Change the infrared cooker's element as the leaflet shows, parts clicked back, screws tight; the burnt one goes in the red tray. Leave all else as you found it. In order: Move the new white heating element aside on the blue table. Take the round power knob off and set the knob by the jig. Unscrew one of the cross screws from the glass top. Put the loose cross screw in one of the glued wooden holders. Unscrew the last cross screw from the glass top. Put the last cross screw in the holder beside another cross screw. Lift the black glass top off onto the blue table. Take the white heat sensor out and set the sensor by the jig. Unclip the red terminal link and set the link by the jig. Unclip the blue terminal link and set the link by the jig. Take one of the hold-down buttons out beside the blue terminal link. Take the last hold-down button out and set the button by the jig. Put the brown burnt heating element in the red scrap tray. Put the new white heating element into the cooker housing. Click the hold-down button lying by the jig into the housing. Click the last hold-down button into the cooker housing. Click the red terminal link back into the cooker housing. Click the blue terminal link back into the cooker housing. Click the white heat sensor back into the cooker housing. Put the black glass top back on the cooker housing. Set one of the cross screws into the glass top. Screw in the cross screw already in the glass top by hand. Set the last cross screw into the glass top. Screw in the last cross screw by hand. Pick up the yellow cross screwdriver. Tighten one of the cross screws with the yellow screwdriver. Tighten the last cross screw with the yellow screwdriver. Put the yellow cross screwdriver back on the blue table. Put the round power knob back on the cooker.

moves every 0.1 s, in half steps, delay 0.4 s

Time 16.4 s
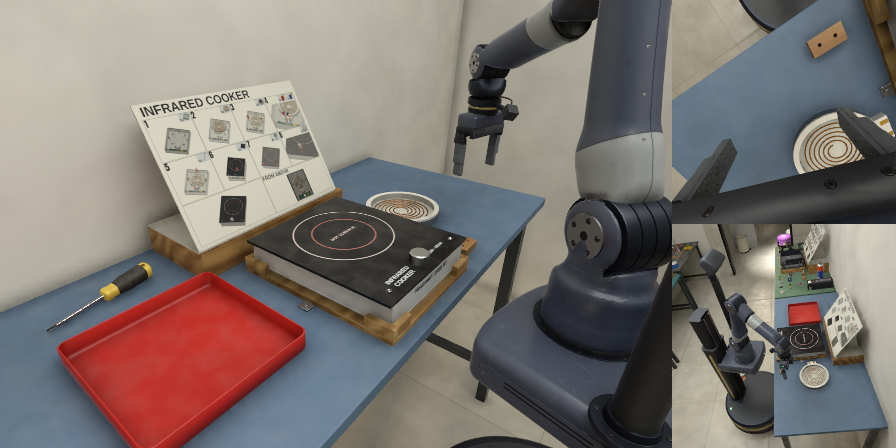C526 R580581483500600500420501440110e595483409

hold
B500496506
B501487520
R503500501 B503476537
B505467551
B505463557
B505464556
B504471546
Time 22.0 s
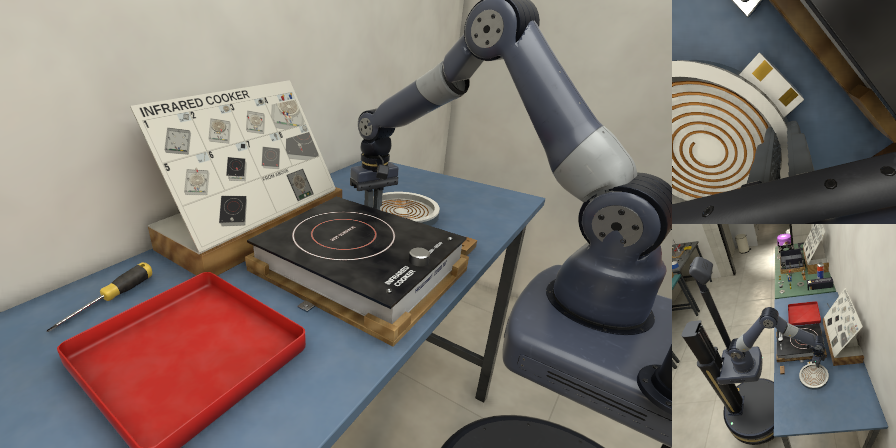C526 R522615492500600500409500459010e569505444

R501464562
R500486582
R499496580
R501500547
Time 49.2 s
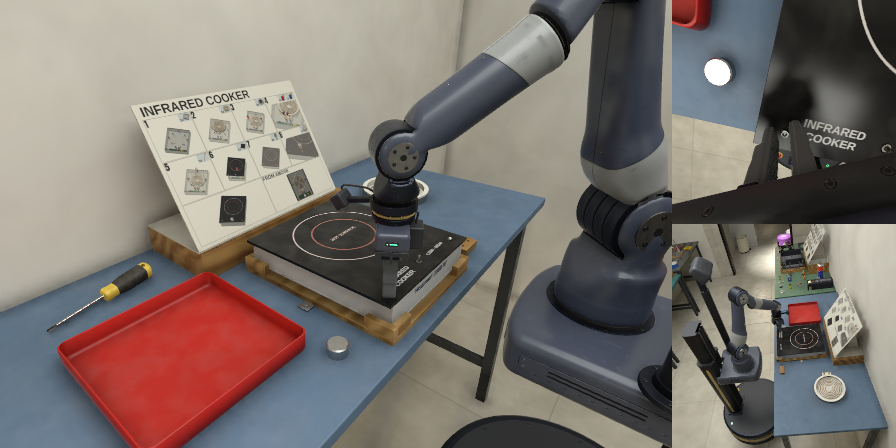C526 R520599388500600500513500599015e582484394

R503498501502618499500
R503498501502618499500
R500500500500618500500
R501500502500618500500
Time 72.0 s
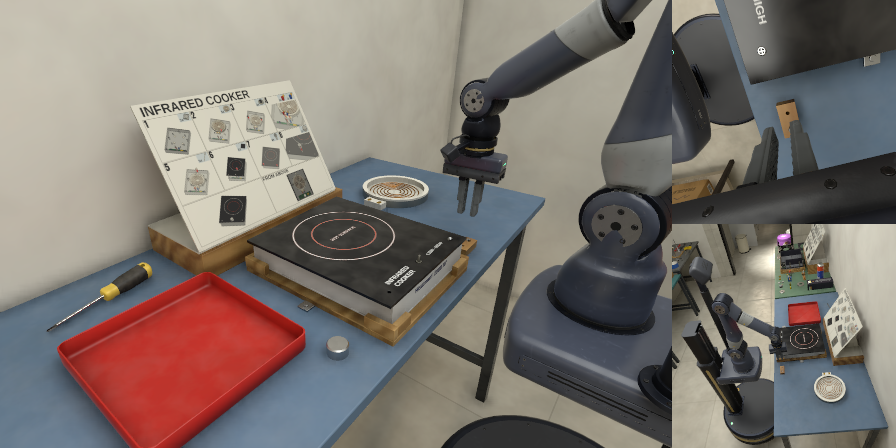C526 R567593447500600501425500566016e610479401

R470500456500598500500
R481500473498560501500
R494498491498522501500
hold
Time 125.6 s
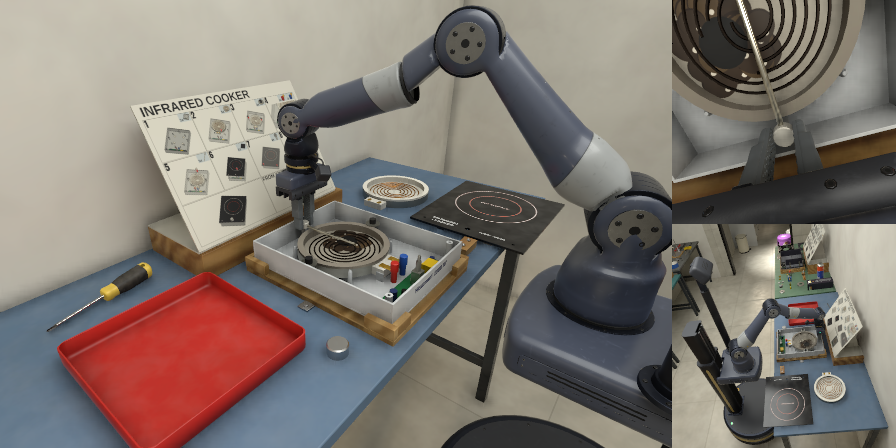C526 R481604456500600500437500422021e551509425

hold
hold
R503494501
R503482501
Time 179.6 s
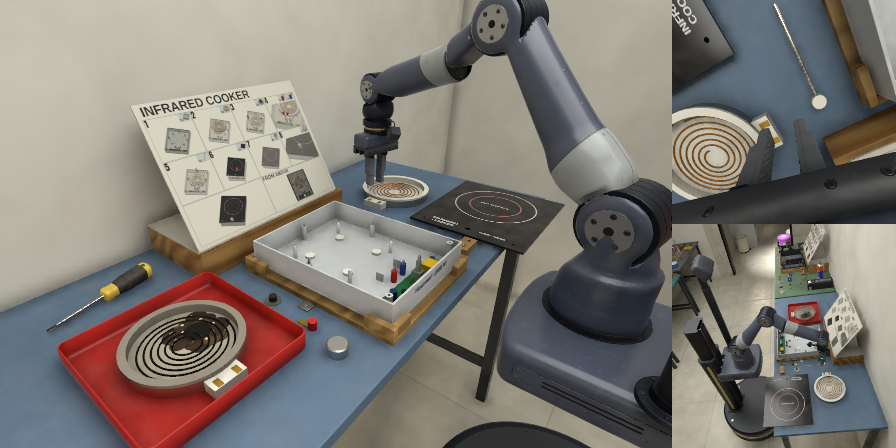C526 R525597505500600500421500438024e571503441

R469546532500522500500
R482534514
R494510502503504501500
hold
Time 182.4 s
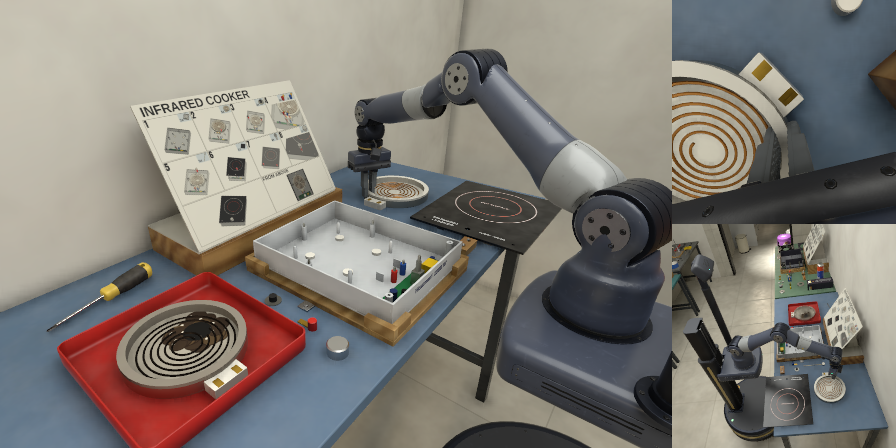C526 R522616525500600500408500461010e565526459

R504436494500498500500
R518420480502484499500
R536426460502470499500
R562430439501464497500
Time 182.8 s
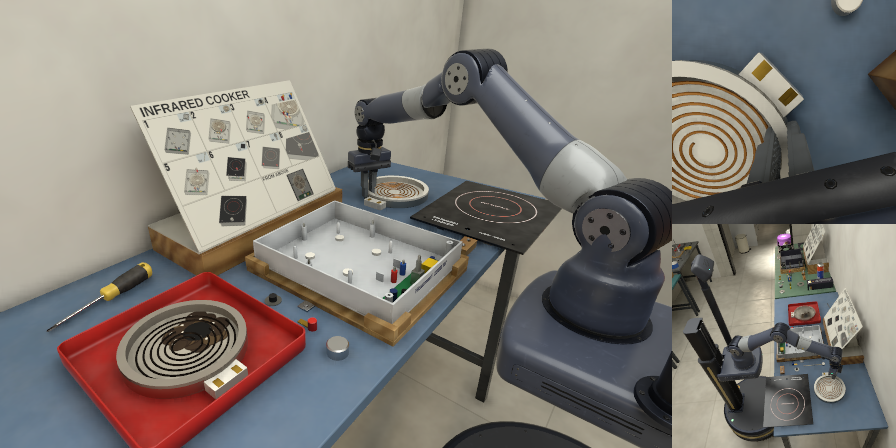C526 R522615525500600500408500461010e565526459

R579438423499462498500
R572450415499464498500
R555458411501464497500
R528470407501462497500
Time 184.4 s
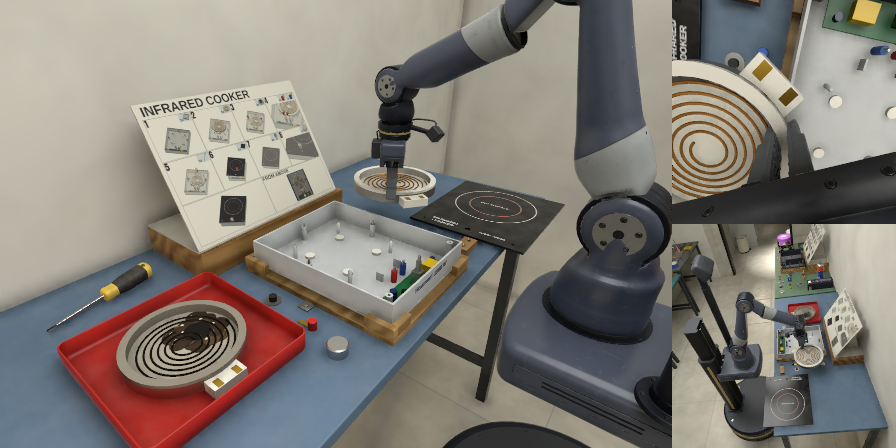C526 R528588457500600499484499401010e583485414

R467496418500464500500
R467498423501464502500
R469504428501466502500
R475532448501480502500
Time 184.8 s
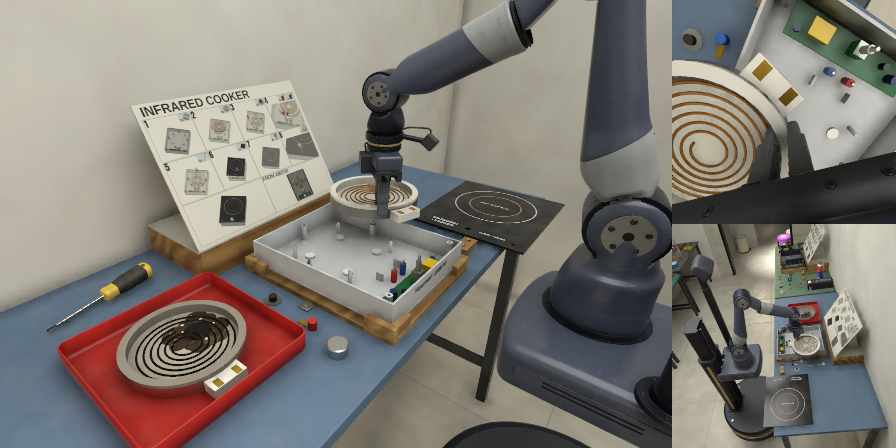C526 R520588437500600500513500401010e583483406

R482558471
R494544490500500500500
R499514498
hold
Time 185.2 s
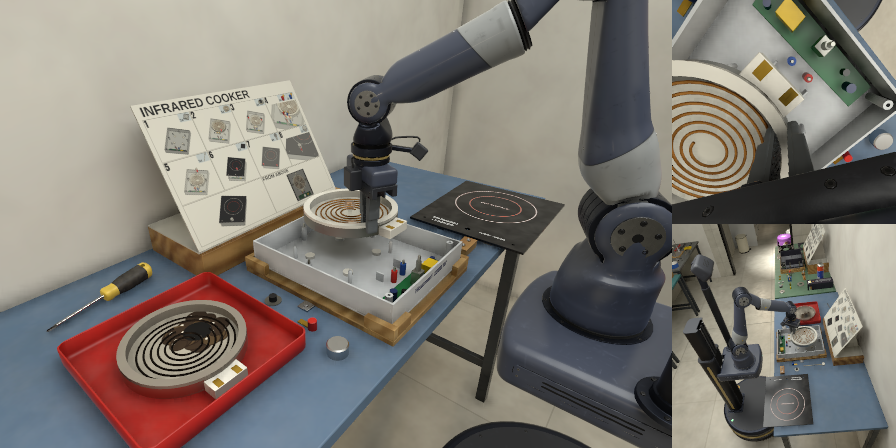C526 R513590421500600500539500408010e581483401

hold
R501496502503500501500
hold
R503502501503500501500
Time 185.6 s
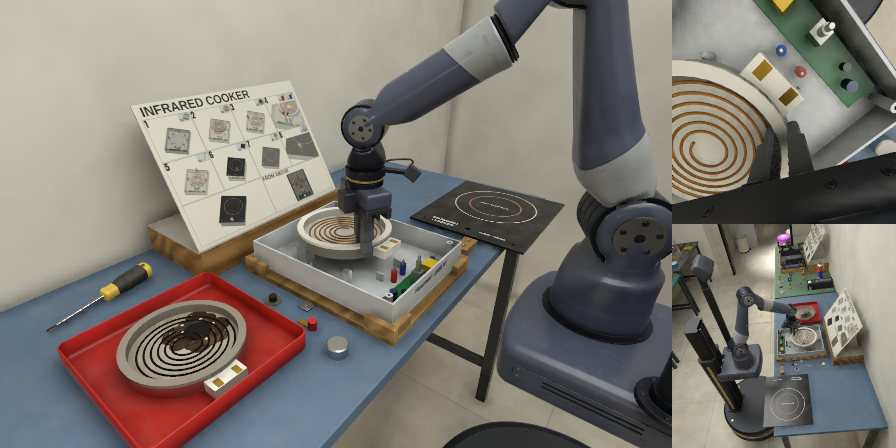C526 R511598418501600499539499408010e574486401

R503506501
R501508502504500500500
R501506502
R500506500503498501500
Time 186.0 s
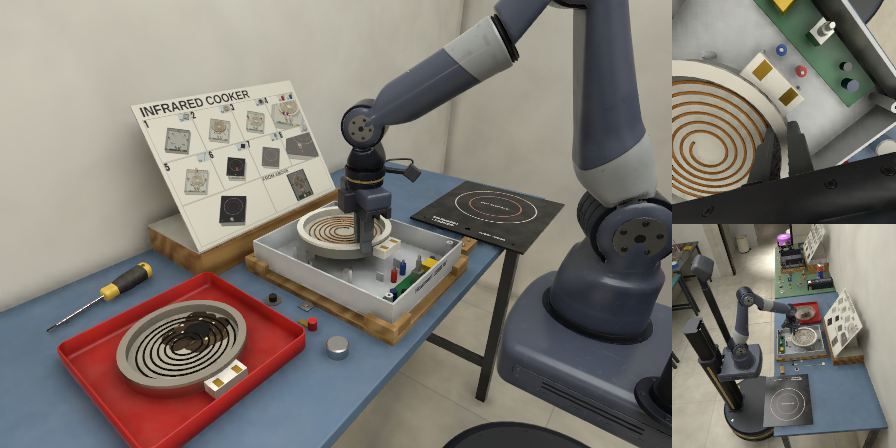C526 R511598418500600499539499408010e574486401

R501506502
R503508501
R503508501
R503508501
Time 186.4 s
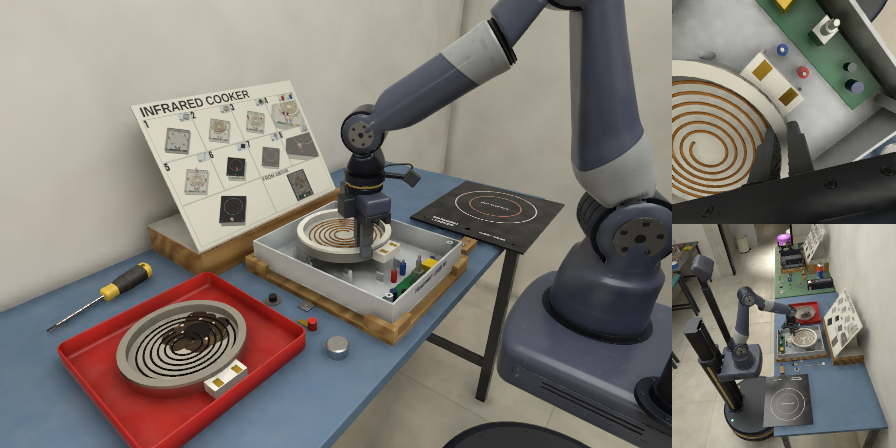C526 R511600418501600501540501408010e573486401

R503508501
R503508501
R500506500
R500506500
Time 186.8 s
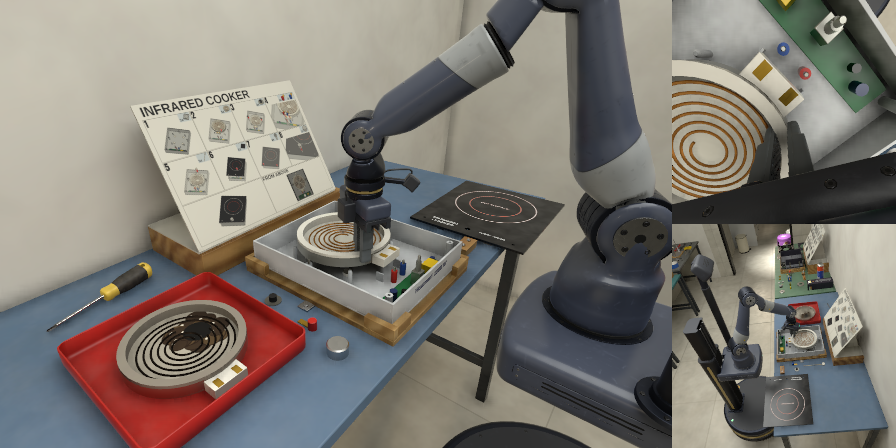C526 R511602418500600501540501409010e572487402

R503506501
R503508501
R503508501
R501506502
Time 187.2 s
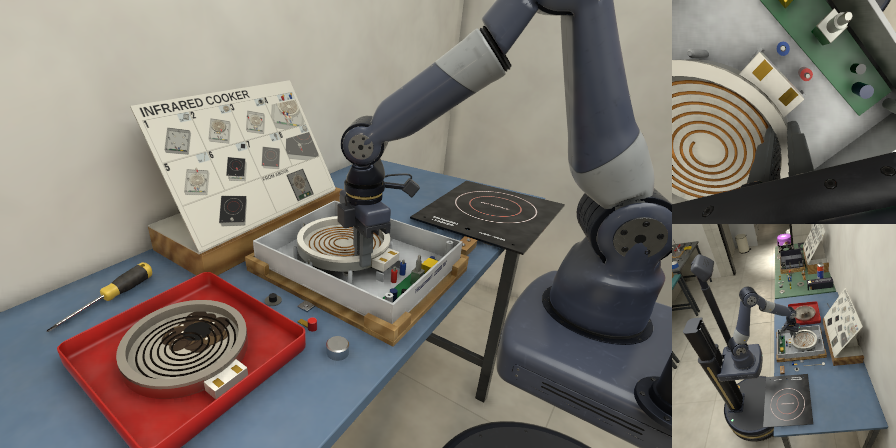C526 R511605418500600501540501408010e570488402

R501506502
R503506501
R503506501
R502504499
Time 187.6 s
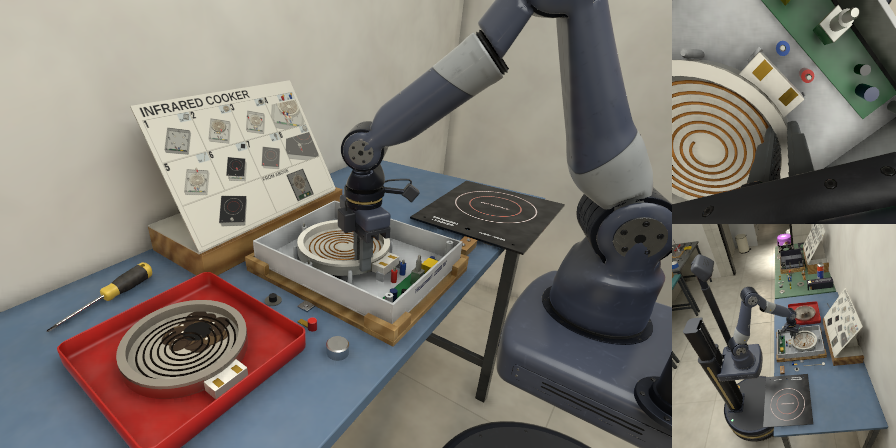C526 R511607418500600501540501409010e569488402

R503496501
hold
hold
R500498500
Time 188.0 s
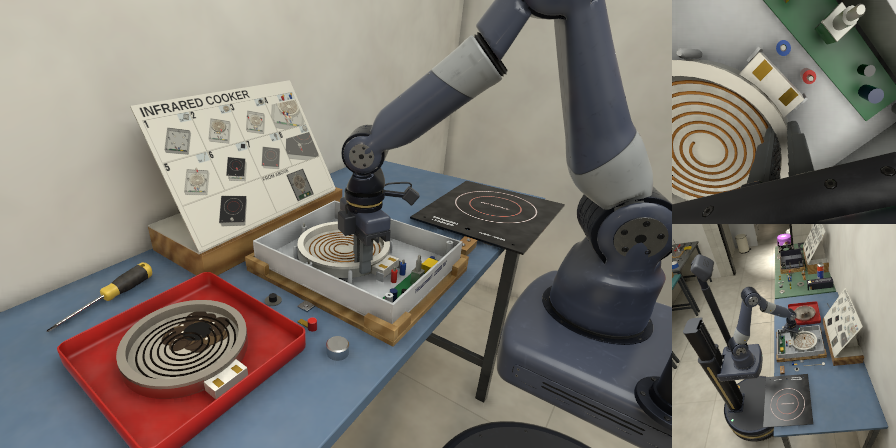C526 R511608418500600501540501409010e568489403

hold
hold
R503498501500500500514
hold
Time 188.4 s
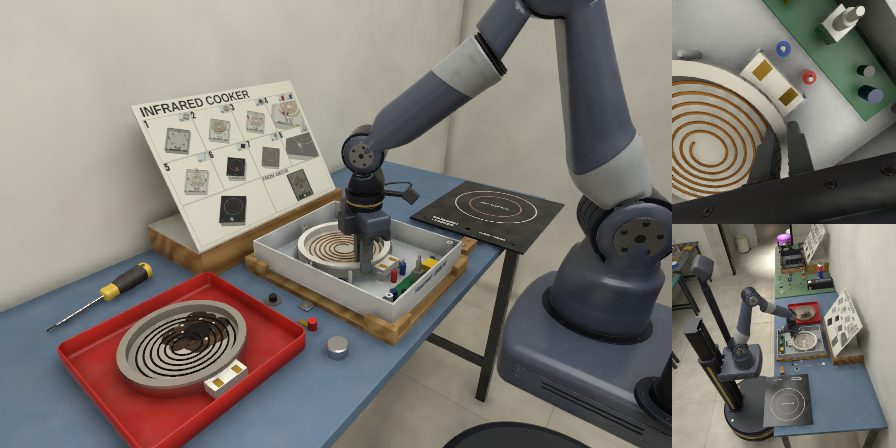C526 R511608418500600501540501408010e568489403

hold
R502500499
R500488500500498500500
R500452500500490500500
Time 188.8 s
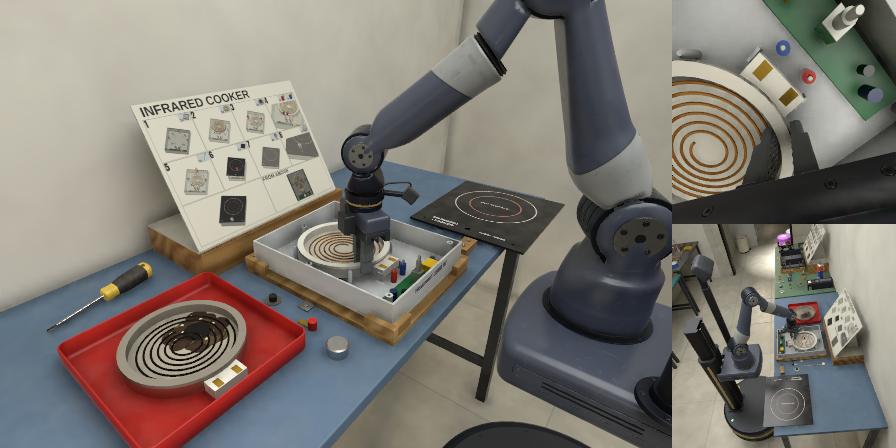C526 R511608418500600501540501408021e568489403

R495424498500484500500
R476428493500482500500
R452452487498482501500
R428478481498482501500
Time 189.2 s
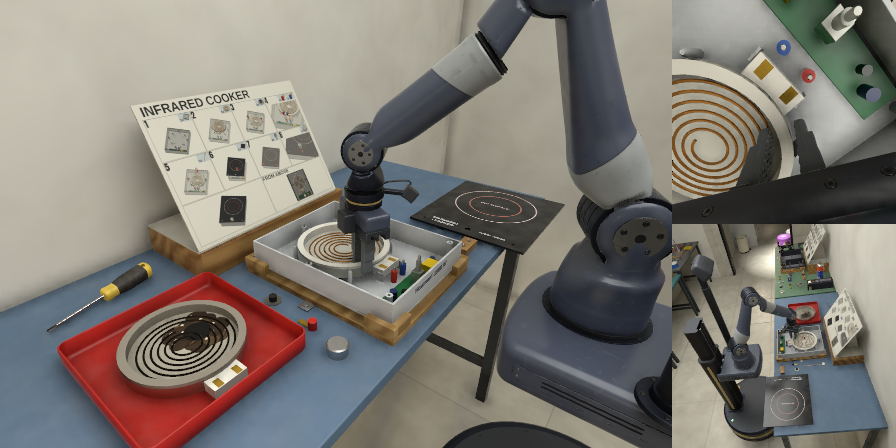C526 R511606418500600501542501409024e569489402

R414494478500482500500
R409500476500482500500
R409500476498482501500
R409500476498482501500
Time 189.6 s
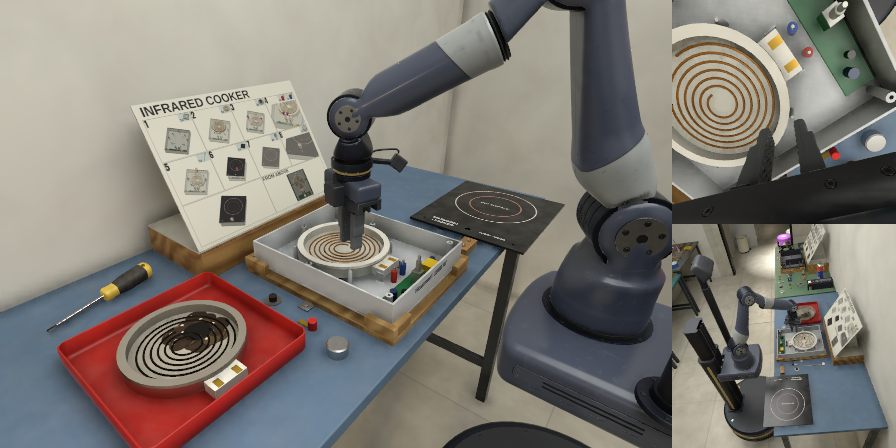C526 R503593416500600501554501416024e573486400

R416508478500482500500
R434526481500482500500
R456548487499482503500
R479572495499484503500
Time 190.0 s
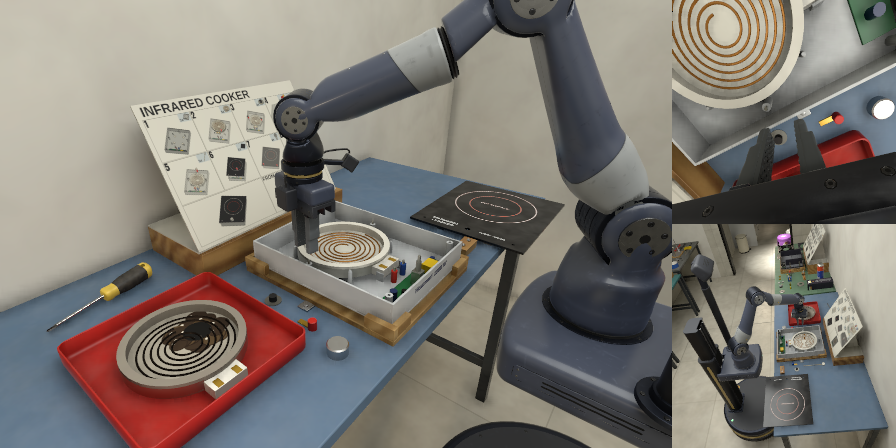C526 R483593411500600500565500424024e559494400

R496576500499486503500
R503544501
R503510501500498500500
hold
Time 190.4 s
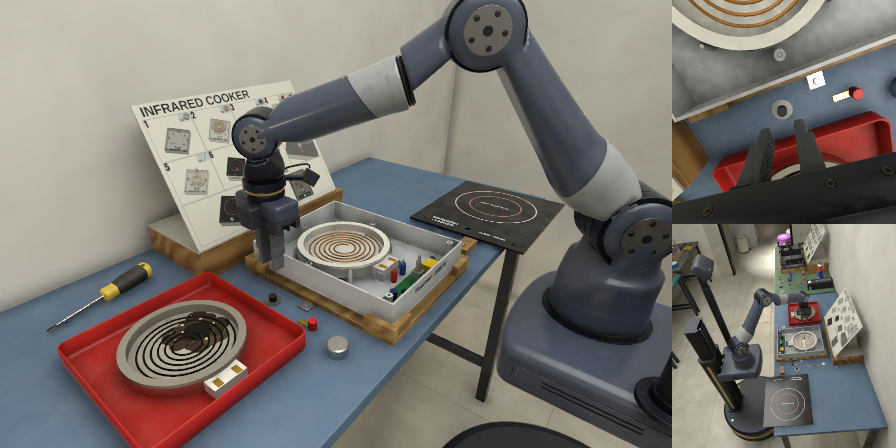C526 R470601407500600500574500433024e546504399

hold
R503498501501500502500
hold
R503512501
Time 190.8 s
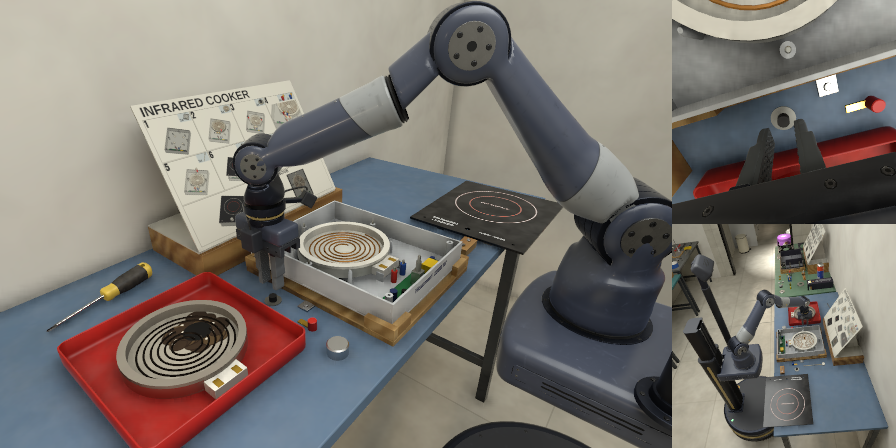C526 R469609408501600500578499437024e542508399

R503534501
R503538501
R503528501
R503516501
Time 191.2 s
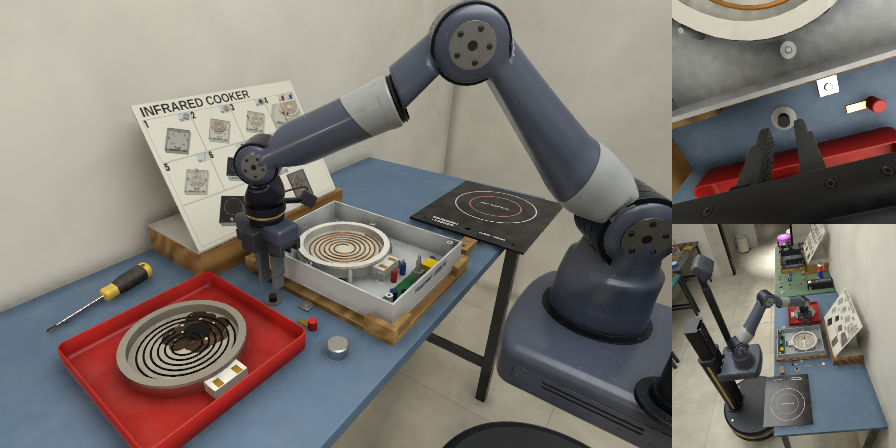C526 R469609408500600500578500437024e542508399

R502510499
R502504499
hold
R503498501500500500476
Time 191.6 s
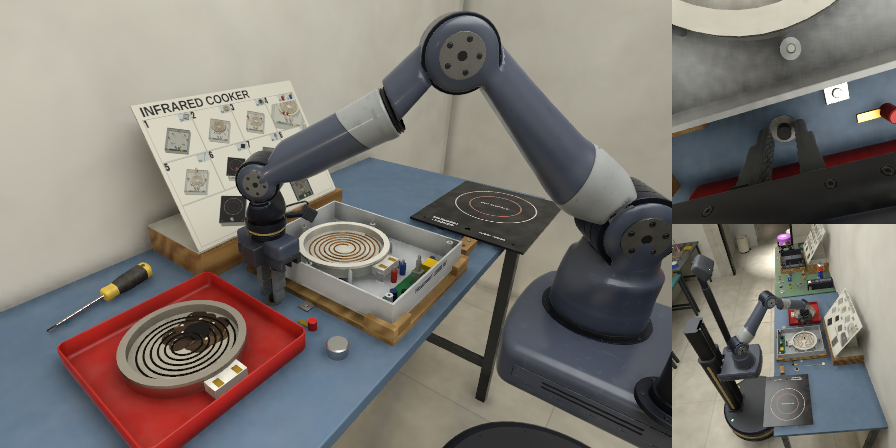C526 R469617408500600500578500437024e540511400

hold
hold
hold
hold
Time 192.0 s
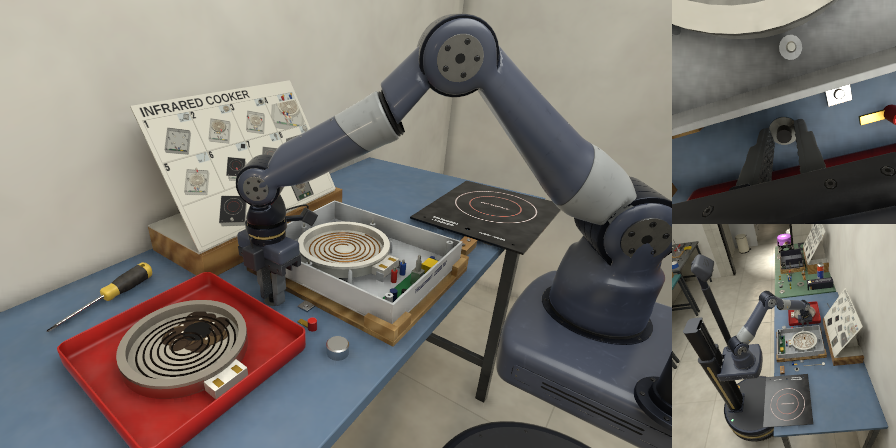C526 R469618408500600500578500437024e539512400

hold
hold
hold
R503498501
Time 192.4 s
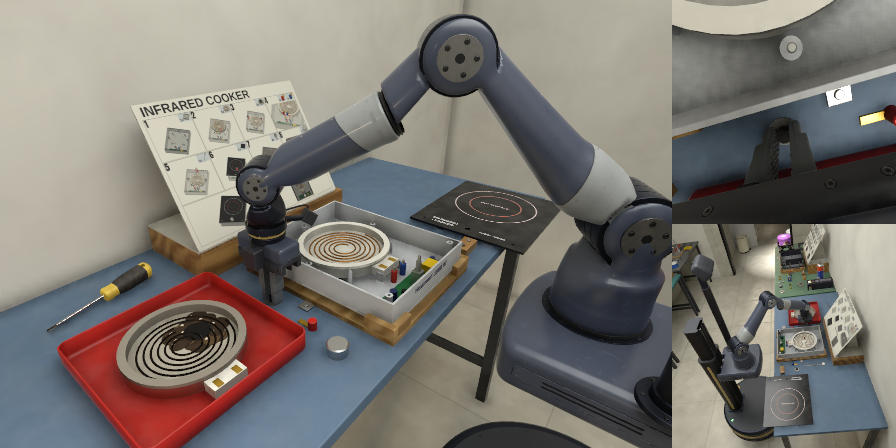C526 R469618408500600500578500437014e539512400

hold
hold
R503452501
R503406501
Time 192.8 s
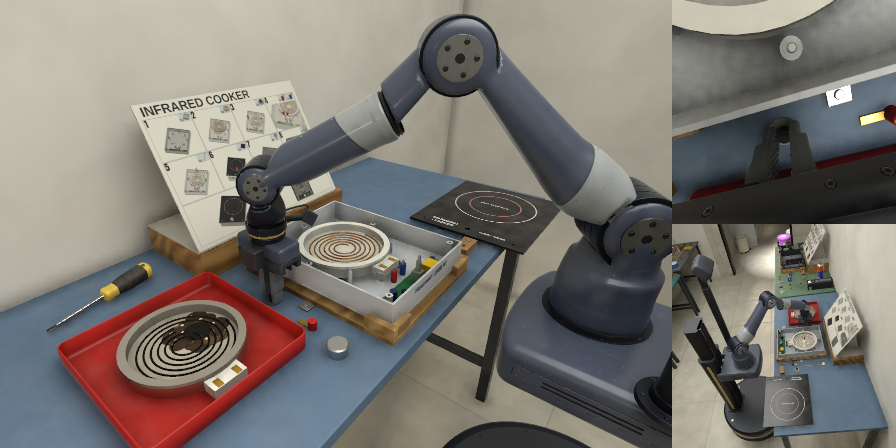C526 R469618408500600500578500437014e539512400

R508392503
R519406510
R540434525
R563464540
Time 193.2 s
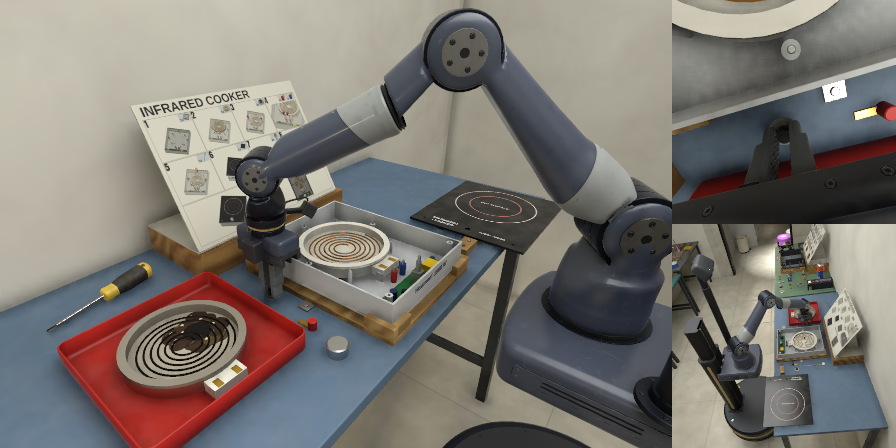C526 R469611408500600500578500437014e540510399

R571498543
R565518539
R539518523
R514506507
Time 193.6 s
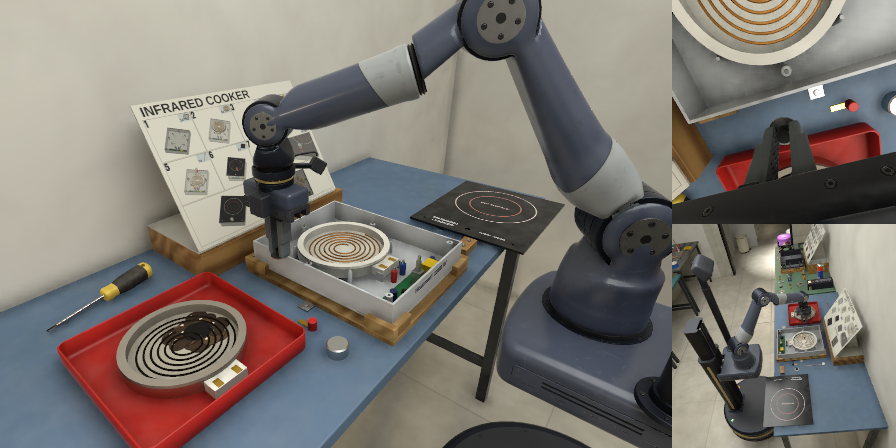C526 R475594412500600500578500437014e550500400

hold
hold
R503516501
R503534501
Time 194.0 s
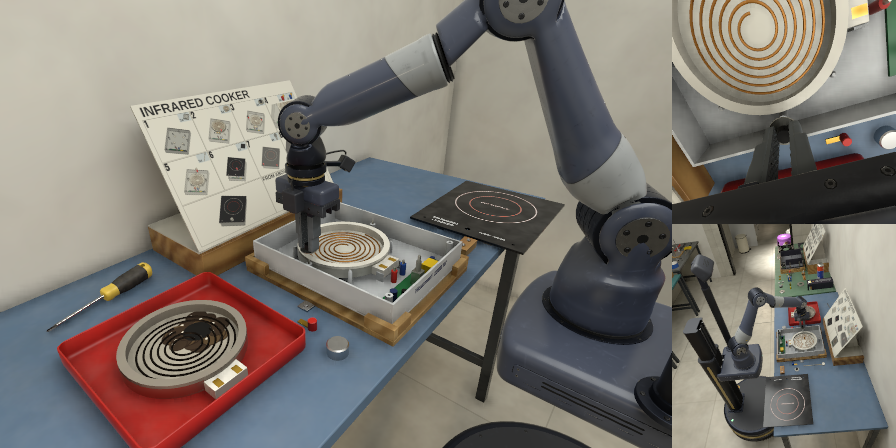C526 R486596418500600500578500437014e558495403

R503532501
R501520502
R503516501
R503516501
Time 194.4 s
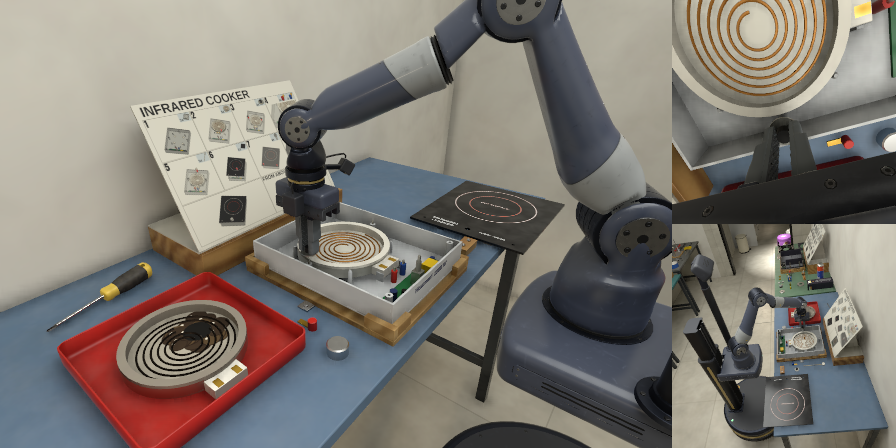C526 R486599418500600500578500437014e557495403

R503516501
R503522503
hold
R503520503
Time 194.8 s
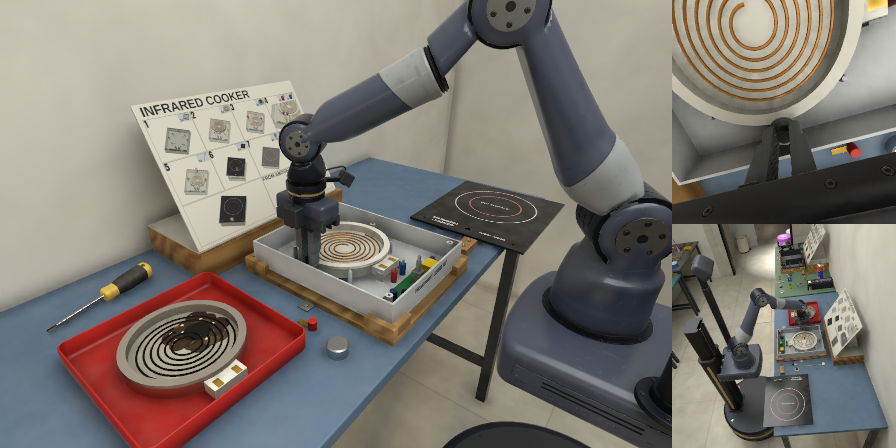C526 R486604418500600500578500437014e555497403

R503510503
R503498503
R503496503
hold
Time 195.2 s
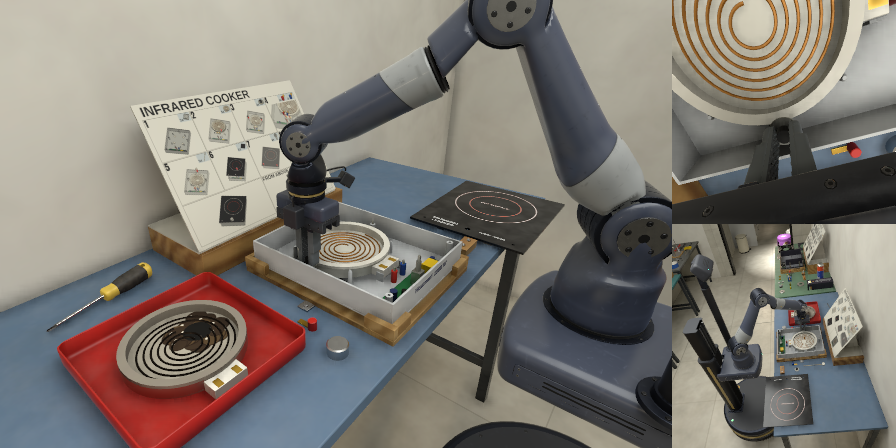C526 R486604418499600500578500437014e554497403

hold
R503498501500500500500
hold
hold
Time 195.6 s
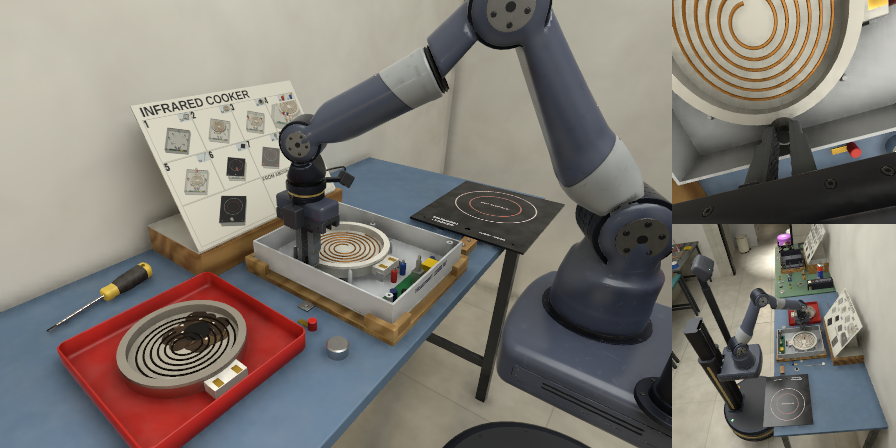C526 R486604418500600500578500437014e555497403

hold
R503498501500500500512
hold
hold
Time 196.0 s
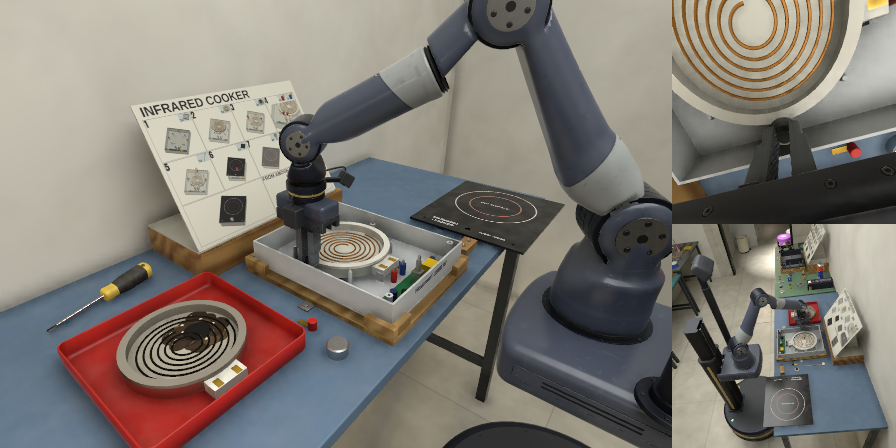C526 R486604418500600500578500437014e555497403

hold
R505484502
R509450505
R522432517
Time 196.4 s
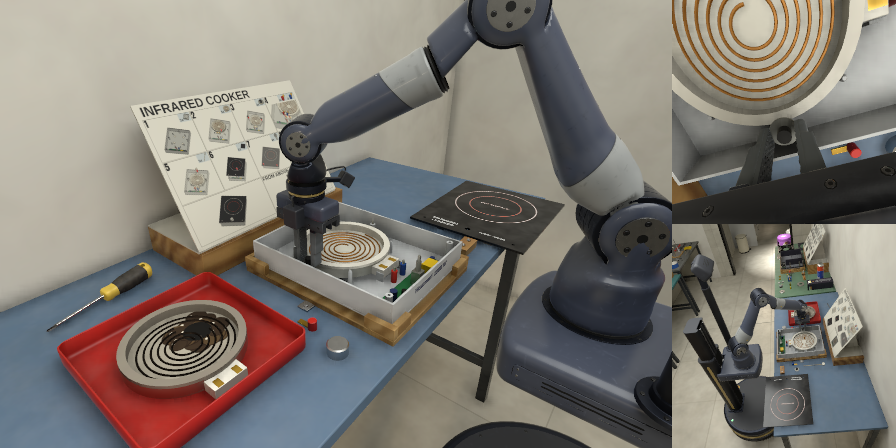C526 R486604418500600500578500437026e555497403

R546452535
R566480553
R576494562
R581498563
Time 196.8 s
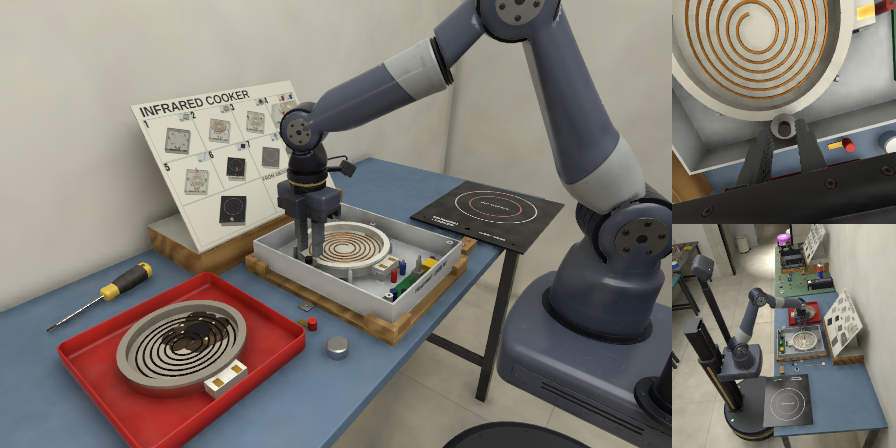C526 R487597419500600500578500437026e557495403

R581498563
R579498563
R579500563
R581500563
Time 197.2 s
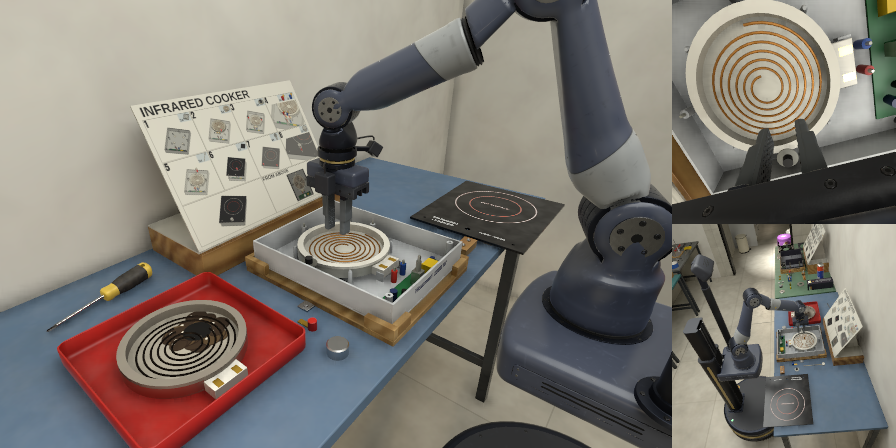C526 R501593431500600500578500437026e568489406

R579498563
R580498565
R579500563
R580500561
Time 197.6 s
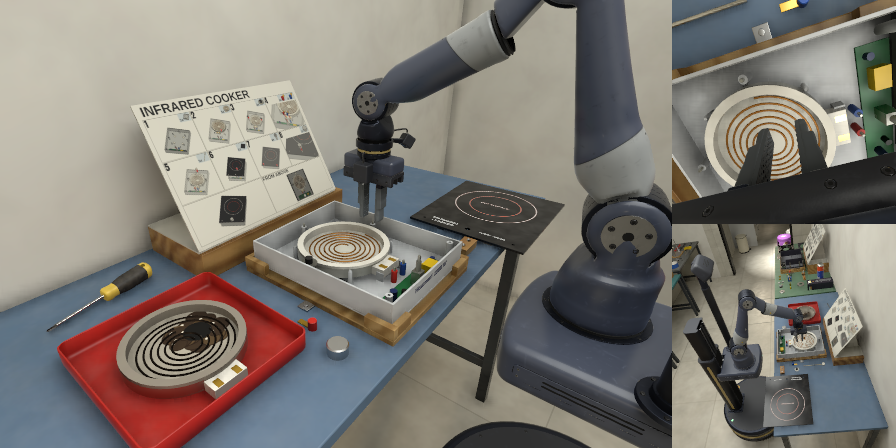C526 R519593444500600500578500437026e578486409

R579500563
R572508557
R557528546
R538550530
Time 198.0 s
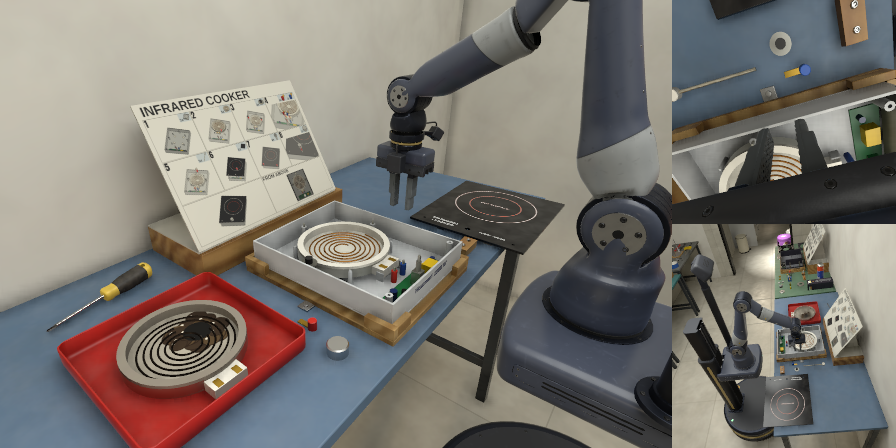C526 R536593458500600500578500437026e586484412

R519576514
R507576506
R503544501
hold
